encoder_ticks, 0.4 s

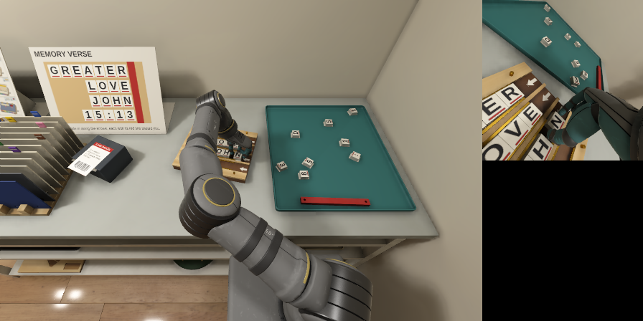R joints -66 68 -72 73 37 88 106, 493 166 42, 4 16 -99, -23 -96 -17, 20, tips 13 16 104, 12 60 106, 6 37 54. Torso joints 450. Base. Head 0 53. Camera 14 160 634, 61 0 -79, 0 -100 0
1293,2824,1224,2875,2471,3046,3250,20,13,16,104,12,60,106,6,37,54,450,0,0,2048,2047,2647

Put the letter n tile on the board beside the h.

1298,2792,1241,2882,2510,3024,3248,24,13,14,104,12,63,105,5,37,62,450,0,0,2048,2047,2647
